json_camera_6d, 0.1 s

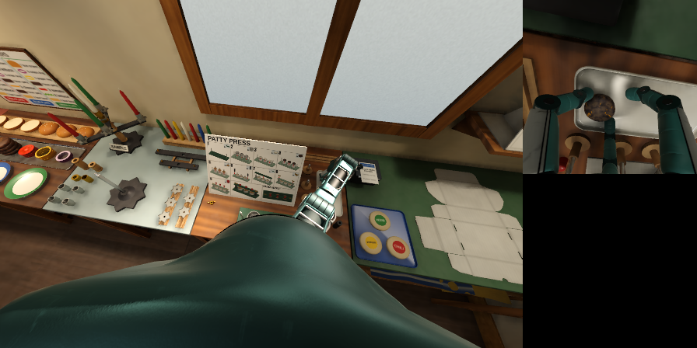R 353 30 887, 0 51 86, -49 75 -45, 56, tips 0 -37 152, 31 18 152, -31 18 152. Base. Camera 797, 0 -51 -86
{"arm": {"position": [0.353, 0.030, 0.887], "rotation": [0.871, 0.422, -0.252, -0.492, 0.746, -0.449], "gripper": 0.056, "thumb": [0.000, -0.037, 0.152], "index": [0.031, 0.018, 0.152], "middle": [-0.031, 0.018, 0.152]}, "base": [0.000, 0.000, 0.000]}

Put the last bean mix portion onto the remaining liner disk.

{"arm": {"position": [0.350, 0.030, 0.880], "rotation": [0.877, 0.412, -0.246, -0.480, 0.752, -0.452], "gripper": 0.033, "thumb": [0.000, -0.028, 0.150], "index": [0.020, 0.012, 0.149], "middle": [-0.020, 0.011, 0.149]}, "base": [0.000, 0.000, 0.000]}
